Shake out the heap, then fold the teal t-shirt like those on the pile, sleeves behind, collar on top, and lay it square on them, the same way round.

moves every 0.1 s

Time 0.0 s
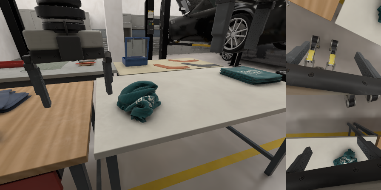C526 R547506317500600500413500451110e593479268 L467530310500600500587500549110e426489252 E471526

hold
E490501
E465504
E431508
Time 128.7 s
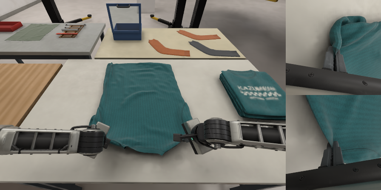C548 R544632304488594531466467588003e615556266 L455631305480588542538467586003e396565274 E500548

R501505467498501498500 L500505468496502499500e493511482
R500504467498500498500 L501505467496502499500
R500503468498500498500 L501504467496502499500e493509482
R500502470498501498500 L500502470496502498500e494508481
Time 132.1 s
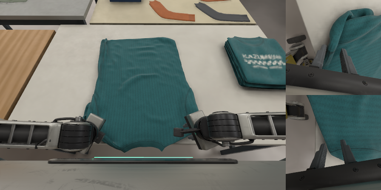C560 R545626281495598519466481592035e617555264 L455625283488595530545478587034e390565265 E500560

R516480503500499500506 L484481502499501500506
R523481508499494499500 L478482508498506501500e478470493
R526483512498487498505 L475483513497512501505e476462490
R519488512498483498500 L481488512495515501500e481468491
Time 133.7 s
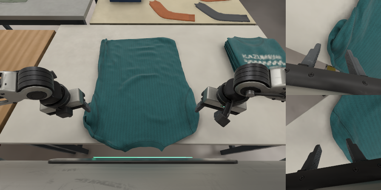C560 R561612296497600503404496527061e624537262 L440613297500600508597498524060e377540262 E500560

R503496508498482498500 L496496507494517501500
R504496508498482498500 L496496507495517501500
R504496508498483498500 L496496507495515501500
R502497505499490498500 L498497505497509501500
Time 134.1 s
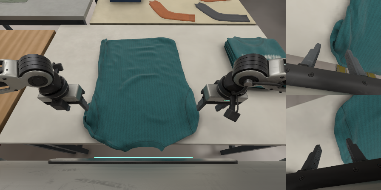C560 R562611299499600500400499502061e623536265 L438611300500600500600500501060e378539264 E500560

L500499502499503500500
hold
R500500500500500500500 L499500499500500500500
hold
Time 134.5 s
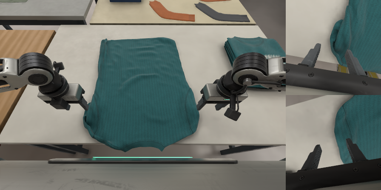C560 R562610299500600500400500501061e623536266 L438611300500600500600500499060e378539265 E500560

R500503500 L500502500
R499514500 L502513500
R498525499 L503525499e505507507
R497528499 L504529499
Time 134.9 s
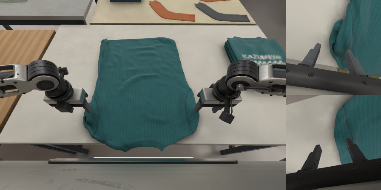C560 R562618299500600500400500501061e622538267 L439618300500600500600500499060e379540266 E500560

R497526500500500500497 L503526499501500500503
R498523499 L502523498
R499520499 L501519499
R499517500 L501516500
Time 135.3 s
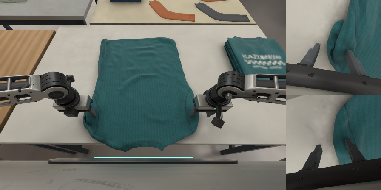C560 R561627299500600500400500501058e620543269 L440627299500600500600500500063e381545268 E500560

R499514500 L501514500
R500512500 L500512500
R500510500 L499510500
L500505500
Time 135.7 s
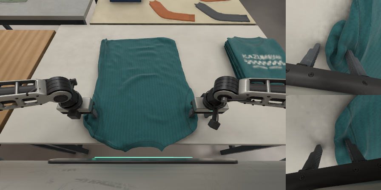C560 R560632299500600500400500501057e618545270 L440632300500600501600500499063e382547268 E500560

R501503500500499500500
R501503500
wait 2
R501504499 L500503500
R501505499499501499500 L500504500499500501500
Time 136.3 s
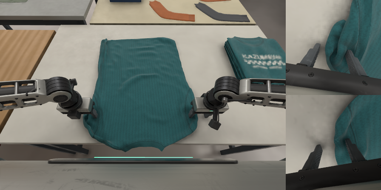C560 R561632299499600500400499500057e619545270 L440632300500600501600500500063e382547268 E500560

R501505499 L500505499
R501506499 L500506499
R501508499 L499507499498500501500
L499508499
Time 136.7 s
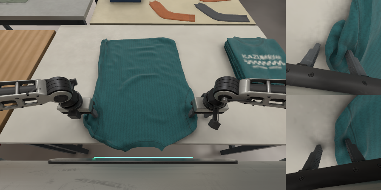C560 R560632300499600501400499501057e619545270 L440632300501600501600499499063e382547269 E500560

R501508499
hold
hold
R501506499 L499506499
R501504499499500498490 L500504499499500502487
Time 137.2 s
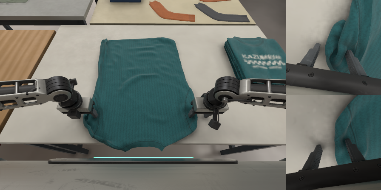C560 R560632299499600500400499501057e619545270 L440632300501600500600499499062e382547268 E500560

R499503499 L502503499
R496504499499500498481 L503504499499500502488
R495504499 L505504499
R495504499499500499489 L505504499499500502490
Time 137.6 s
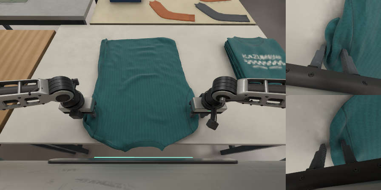C560 R558632299499600500400499500025e618546271 L442632300501600500600499499028e383548269 E500560

R495504499 L506504499499500501490
R495504499499501499490 L506504499499500501490
R494504499499500499490 L507504499499500501490
R494504499499500499493 L506504499499500501491
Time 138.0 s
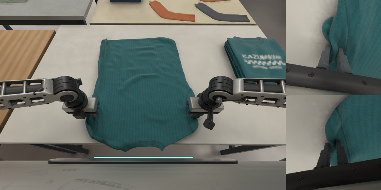C560 R556632299500600500400500501007e616547272 L445632300500600500600500499018e384549271 E500560

R494504499499500500493 L507504499499500500491
R495504499499500500495e496501506 L506504499499500500491
R496504498 L503504500
hold
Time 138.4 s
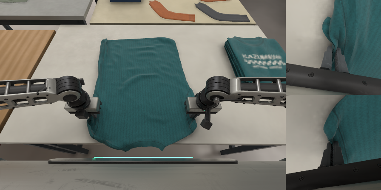C560 R555631299500600500400500501004e615547274 L447631300500600500600500499009e386550272 E500560

hold
R500504499
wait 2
R497492499
R494480499
R492475500
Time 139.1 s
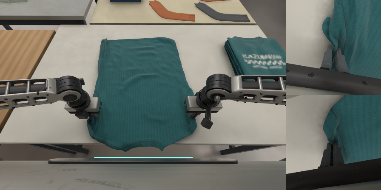C560 R553627299500600500400500501003e615545275 L447631300500600500600500499009e386550272 E500560

R490475500
R487478500
R484480501
R482483500
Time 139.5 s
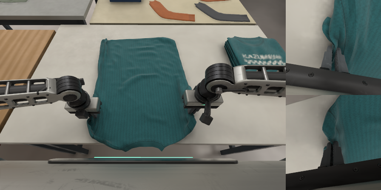C560 R548618299500600499400500501003e614543278 L447631300500600500600500499009e386550273 E500560

R481485500
R479488500
R478490500
R477492500
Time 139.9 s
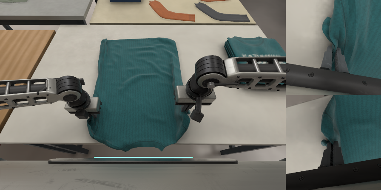C560 R539612299500600499400500501003e608544284 L447631300500600500600500499009e386550272 E500560

R477495500
R486498500
R495499500
hold
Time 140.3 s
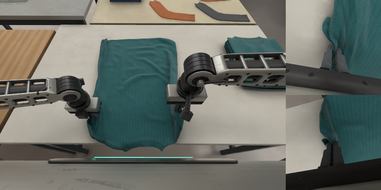C560 R533610299500600499400500501003e603545289 L447631300500600500600500499009e386550273 E500560

hold
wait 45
R492504500
R484507500
R481509500
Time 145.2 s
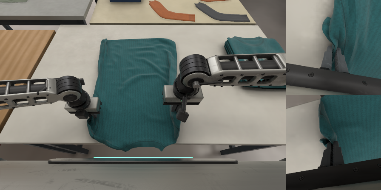C560 R529612298500600499400500501003e600547291 L447631300500600500600500499009e386550272 E500560

R483511500
R484512500
R485513500
R486515499
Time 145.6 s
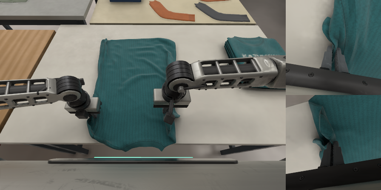C560 R522617298501600499400501501003e593551294 L447631300500600500600500499009e386550273 E500560

R486517499
R487518499
R489518500
R493512500
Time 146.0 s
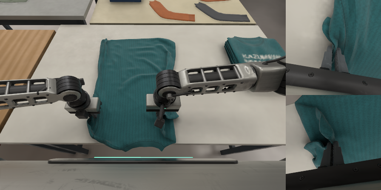C560 R517624298501600499400501501003e587556295 L447631300500600500600500499009e386550273 E500560

hold
hold
hold
hold
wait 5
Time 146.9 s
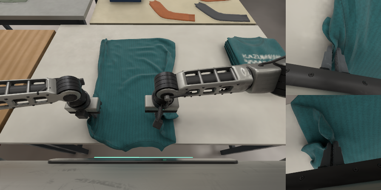C560 R516625298500600499400500501003e587556295 L447631300500600500600500499009e386550272 E500560

R502506500
R504511500501500500513 L500504499500500500500
R504510500
R502506500500500500512 L500503499
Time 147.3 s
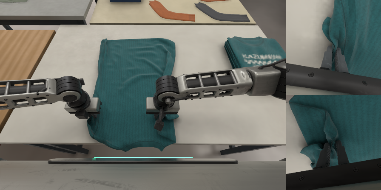C560 R518629298500600500400500501028e587557294 L447631300500600500600500499008e386550272 E500560

L500502499
R500499500500500500506 L501498499
R501490501 L504488499
R502481501500500500506 L507478500
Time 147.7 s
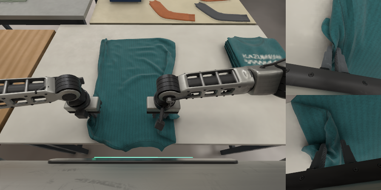C560 R518626298500600500400500501041e588557294 L448628299500600500600500499008e386550272 E500560

R505474500 L512472501e502490509
R511471501500500500506 L516471500
R518472503 L521473500
R525475503500500500506 L524477500
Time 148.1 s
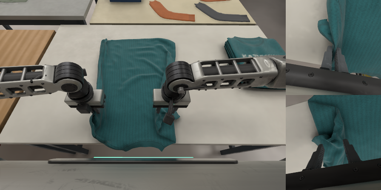C560 R524614298500600500400500501053e594550293 L456616299500600500600500499008e388547277 E500560

R529481503 L527481500
R531487504499500500504 L528486498
R532492505 L529493499
R531496504 L529500499
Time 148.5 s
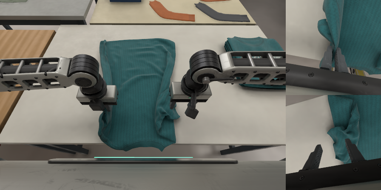C560 R537609300500600500400500501056e606544286 L468611299500600500600500499008e396549286 E500560

R527499503 L528508499
R521500503 L527513498
R514500502 L525518498e523512511
R508500501 L522521499
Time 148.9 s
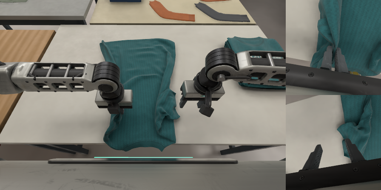C560 R546609301500600500400500501056e613541280 L479618298499600499600501499008e407555291 E500560

L517522499
L513520498
L508515499
L506510499
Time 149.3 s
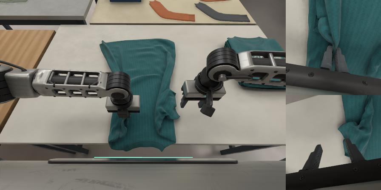C560 R546609301500600500400500501056e613541279 L484625298499600500600501499008e413560292 E500560

L503505499
hold
hold
L500500500
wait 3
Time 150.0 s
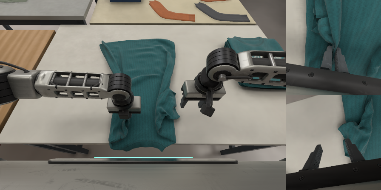C560 R546609301500600500400500501056e613541279 L485626298500600500600500499008e414560292 E500560

R498503506501500500497 L499505500500500499500
R496507513 L498509501500500499512
R495508516 L497509501
R496507515500500500497 L498505500500500500512
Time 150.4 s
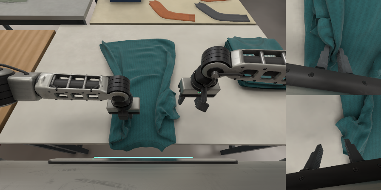C560 R544611306500600500400500501050e611542282 L484629298501600500600499499032e413561291 E500560

R496507514 L499502500
R496508513 L500498500500500500505
R496508513 L499489500
R497508512500500500496 L497480501500500500507
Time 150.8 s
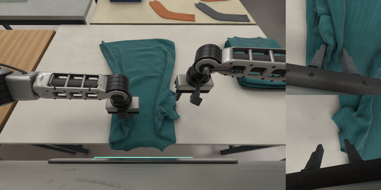C560 R543615312500600500400500501046e608543285 L483626298500600500600499499045e412561291 E500560

R497508510 L493473503
R497508508 L487470507501500500506
R497508507 L480471513503500500500e480478499
R497508507 L473474520506500500506
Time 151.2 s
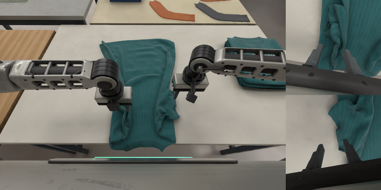C560 R541619316500600500400500501046e605545286 L477614302501600503600499499057e406554292 E500560

R498508506 L467479527508500500500
R498508504500500500497 L462484532510500500503
R498508503 L460488537512500500500
R499508503 L460491540512500500500
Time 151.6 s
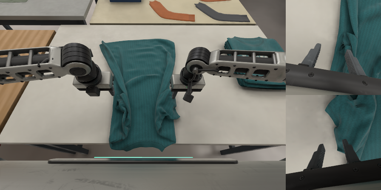C560 R541622318500600500400500501043e603547288 L460607317501598519600499499060e393545285 E500560

R499508502 L461493542512500501500
R499509502 L463495542511500501500
R499509502 L467497541511500500500
R499509502 L471499538512500500500e490493489
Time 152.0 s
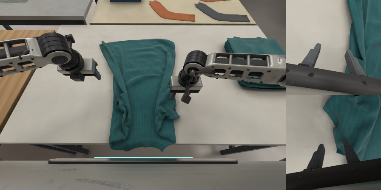C560 R540626319500600500400500501043e602549288 L445605335501594535600500499060e386541277 E500560

R499509501 L477500531510500500500
R499509500 L483499525508499500500
R500505500 L491499514
L497500505
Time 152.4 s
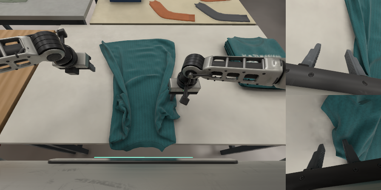C560 R540629319500600500400500501043e601550288 L439605343500590543600500500060e384540275 E500560

hold
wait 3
L501500499
hold
hold
